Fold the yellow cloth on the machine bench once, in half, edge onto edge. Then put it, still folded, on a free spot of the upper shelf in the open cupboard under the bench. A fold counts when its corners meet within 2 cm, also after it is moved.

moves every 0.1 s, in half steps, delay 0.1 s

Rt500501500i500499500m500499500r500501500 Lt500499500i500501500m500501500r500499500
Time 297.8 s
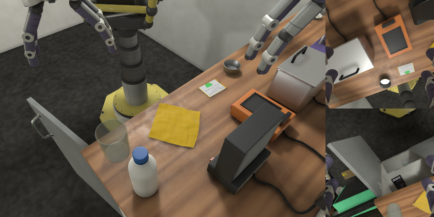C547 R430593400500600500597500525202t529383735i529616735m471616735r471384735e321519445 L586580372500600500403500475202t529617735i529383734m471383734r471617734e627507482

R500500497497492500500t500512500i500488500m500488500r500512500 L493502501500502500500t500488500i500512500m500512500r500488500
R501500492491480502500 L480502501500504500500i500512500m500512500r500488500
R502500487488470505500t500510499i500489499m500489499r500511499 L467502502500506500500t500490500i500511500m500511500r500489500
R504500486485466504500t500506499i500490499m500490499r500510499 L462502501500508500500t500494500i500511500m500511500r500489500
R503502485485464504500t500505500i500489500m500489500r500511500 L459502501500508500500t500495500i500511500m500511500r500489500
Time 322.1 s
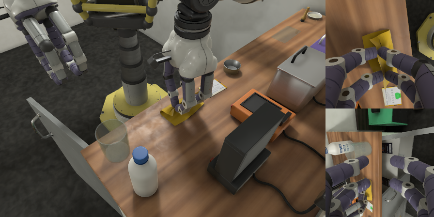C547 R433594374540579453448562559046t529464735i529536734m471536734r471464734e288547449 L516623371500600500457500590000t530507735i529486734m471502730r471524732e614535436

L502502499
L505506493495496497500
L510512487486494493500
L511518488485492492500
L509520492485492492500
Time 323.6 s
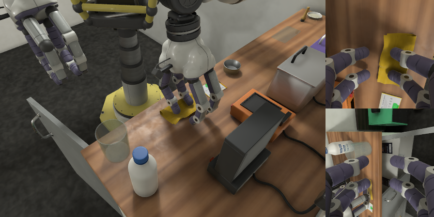C547 R433594374540579454448562559046t529464735i529536734m471536734r471464734e288547448 L520627367514598484433521571047t529536733i529464735m471464735r471533734e611531437

L504506499499488496500t500496500i500508498m500508498r500493499e492498494
L504506499496496495500t500488498i500516495m500516495r500483495
L505506496t500481495i500524492m500524492r500474491
L505502496499500496500t500486496i500518494m500518494r500481493
L503498497499500496500t500508503i500486504m500486504r500515504
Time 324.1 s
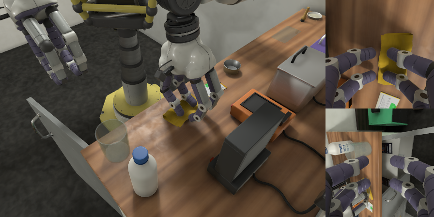C547 R433594374540579454448562559046t529464735i529536734m471536734r471464734e288547448 L522628366517597484428523566015t529524730i529483729m471484729r471515728e610530436

Li500479507m500479507
hold
hold
Lt500504502
Lt500505502r500502501
L498498504500498500500
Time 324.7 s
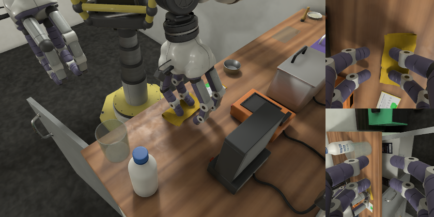C547 R433594374540579454448562559046t529464735i529536734m471536734r471464734e288547448 L522627366518597483429525565041t529532734i529466734m471466735r471533734e609529436

L495494510500496500500t500506502
L492494512500494500500
L490498513
L488500513502496499500t500499499
L487500516503496500500t500497499
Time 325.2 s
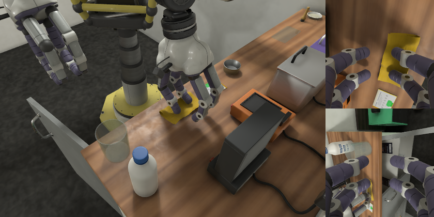C547 R433594374540579454448562559046t529464735i529536734m471536734r471464734e288547448 L520626369519597484426525563047t529538736i529465734m471466735r471535735e608527436

L486500514501496502500
L490500513500496500500
L494500508
hold
hold
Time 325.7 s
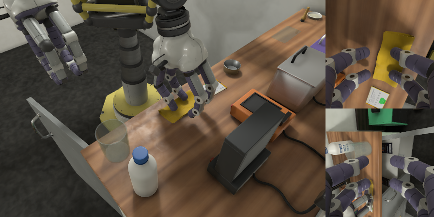C547 R433594374540579454448561559046t529464735i529536734m471536734r471464734e288547448 L518626372519597485424525560044t529535735i529465734m471466735r471535735e606526436

hold
hold
L495502507500496500500e500504497
L490502513500494500500
L486504514500494500500
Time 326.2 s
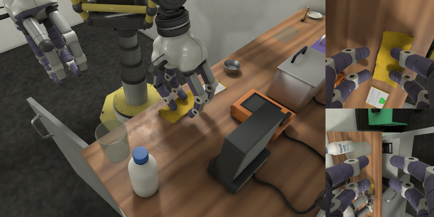C547 R433594374540579454448562559046t529464735i529536734m471536734r471464734e288547448 L517626372519597485423524559044t529535735i529465734m471466735r471535735e606526435

L485502513500496500500
L483504514
L479504515
L476504518
L476504518
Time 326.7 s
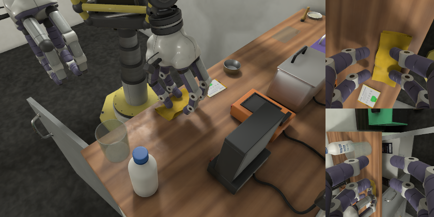C547 R433594374540579454448561559046t529464735i529536734m471536734r471464734e288547448 L513627376520597485422525557042t529533734i529465734m471466735r471535735e603525434

L485504510t500503500
Lt500503501
Lt500503501
Lt500503501
L500500500t500504501
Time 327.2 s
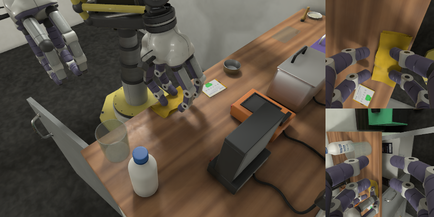C547 R433594374540579454448562559046t529464735i529536734m471536734r471464734e288547448 L510627378520597486422525557043t529533734i529465734m471466735r471534735e601523434

L502482499501500502500e505502503
R503502500 L508462501e513500510
R518508506 L524448513503500503500t500499500
R539518512499500498500e522494486 L543446532504500505500
R560530518496500498500e536496477 L561454548504502505500
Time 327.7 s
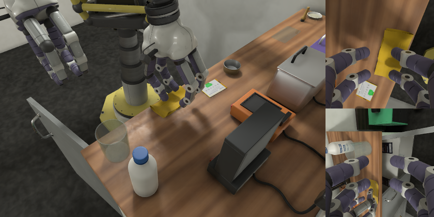C547 R434595374541579454448562559046t529464735i529536734m471536734r471464734e289547448 L512620379518597486422523558046t529537735i529465734m471466735r471535735e604523436

R573538522496500498500e545500470 L569460557504502505500t500499500
R580540524495498497500e551502467 L573462561505502503500
R580540524 L574462563508502504500
R579540525496498495500 L573462561508504504500
R580540524496500495500 L571464563507504502500
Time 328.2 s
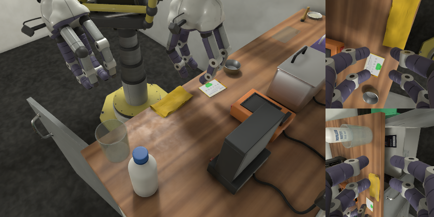C547 R454605380542576451449565557046t529464735i529536734m471536734r471464734e304547439 L531608395512599489422516561044t529535735i529465734m471466735r471535735e629529457

R580542524496500495500 L571462563507502502500e563540562
R579536522496498495500 L569466560507500502500e554544554
R576540522497498497500 L557472549507502502500
R575542520497498497500e568514472 L542478538
R570538514e563512475 L524488519
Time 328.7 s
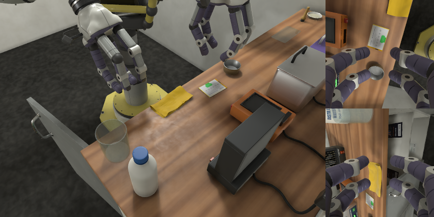C547 R473614385545574449451568555046t529464735i529536734m471536734r471464734e318550432 L546600409507599491423511563044t529535735i529465734m471466735r471535735e642539471

R560538509497498497500e556516479
R553538507497498497500
R549536506497498497500
R546536505497498497500
R544534502
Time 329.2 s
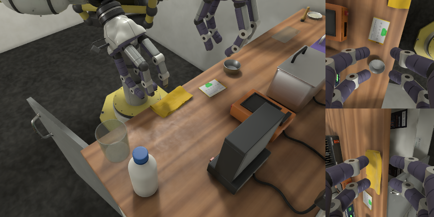C547 R490624388546572448452569553046t529464735i529536734m471536734r471464734e333554426 L549598412508599493423511563044t529535735i529465734m471466735r471535735e643540473

R538532502
R534528503499498498500
R521516500
hold
hold
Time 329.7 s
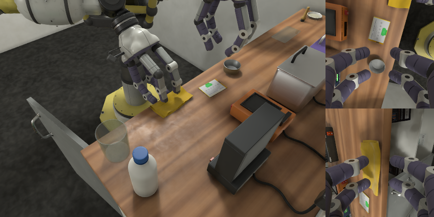C547 R499632388547571448452570552046t529464735i529536734m471536734r471464734e343560423 L549598412508599493423511563044t529535735i529465734m471466735r471535735e643540472

R497500500
hold
hold
R503510497501502502500e510496499
R505518493505504503500e517496499
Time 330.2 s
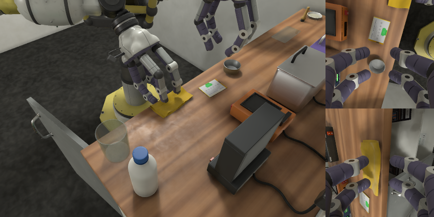C547 R499632388548571448452571552046t529464735i529536734m471536734r471464734e342560423 L549598412508599493423511563044t529535735i529465734m471466735r471535735e643540473

R506524495505504503500
R502520499503504503500
R497512505
R492504512
R486504517499500498500t500501500 L500500500
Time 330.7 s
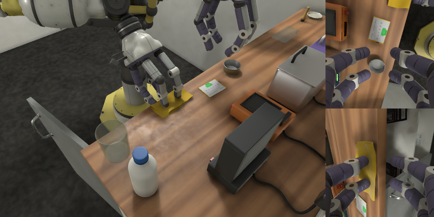C547 R500636388545573448452568555047t529463735i529536734m471536734r471464735e345560422 L549598412508599493423511563044t529535735i529465734m471466735r471535735e643540472

R481504521497500497500
R483504520497500497500
R486504514t500502499
R494504508500500500500r500502500
R498504504500500500500
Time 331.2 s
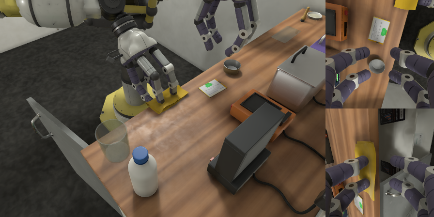C547 R496636392546571446454571554047t529463735i529536734m471536734r471463735e341562423 L549598412508599493423511563044t529535735i529465734m471466735r471535735e643540473

Rt500502499
Rt500503499r500503499
hold
R500500500t500503500
R505492496500500500500r500503499
R509482489497500500500r500503499
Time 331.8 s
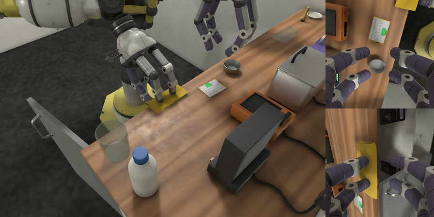C547 R496636392546570446454571553046t529464734i529536734m471536734r471464734e341562423 L549598412508599493423511563044t529535735i529465734m471466735r471535735e643540473

R517478480495500497500t500501500r500501500e508490501
R521480475493500495500t500499500r500499500e510496499
R514480480494500492500t500498500e503500500
R508474491494500492500
R500470500
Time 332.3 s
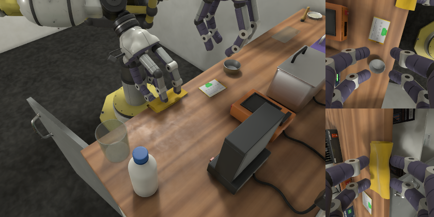C547 R500630387549565443457576550046t529464734i529536734m471536734r471465734e342560423 L549598412508599493423511563044t529535735i529465734m471466735r471535735e643540473

R498472501t500504500i500495500m500495500r500504500
R500478500
R500484500t500504500i500495500m500495500
R498494501t500504500i500495500m500495500r500504500
R497502503t500504500i500495500m500495500
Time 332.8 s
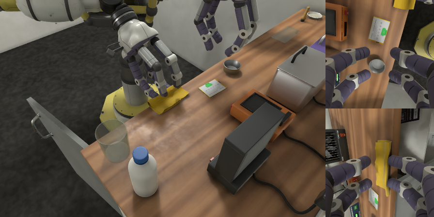C547 R500625388550565442458576549035t529469734i529530734m471530734r471469734e341558423 L549598412508599493423511563044t529535735i529465734m471466735r471535735e643540473

R497506503t500504500i500495500m500495500r500504500
R497506503t500504500i500495500m500495500r500504500
R497506503t500504500i500495500m500495500
R498504504t500504500i500495500m500495500r500504500
R498504504t500504500i500495500m500495500
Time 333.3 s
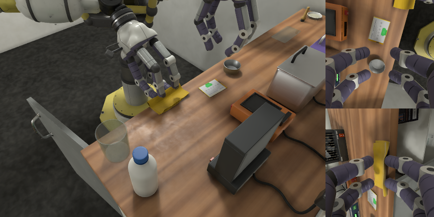C547 R499626388550565442458576549022t529475734i529523735m471523735r471474734e341559423 L549598412508599493423511563044t529535735i529465734m471466735r471535735e643540473

R498506504t500504500i500495500m500495500r500504500
R497506503t500504500i500495500m500495500
R497506503t500504500i500495500m500495500r500504500
R497506505t500504501i500495500m500495500r500504501
R497506505t500504501i500495500m500495500
